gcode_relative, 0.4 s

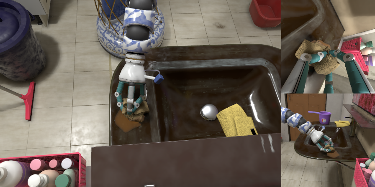R 646 -756 851, 46 -67 -58, -55 -73 41, 11, tips 0 -11 145, 11 4 146, -14 12 146. Camera 786 -920 1489, -21 33 -92, 76 65 6

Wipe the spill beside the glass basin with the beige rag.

G91 G1 X11.5 Y-16.4 Z-11.6 A-0.2 B-0.5 C0.1 S0.0
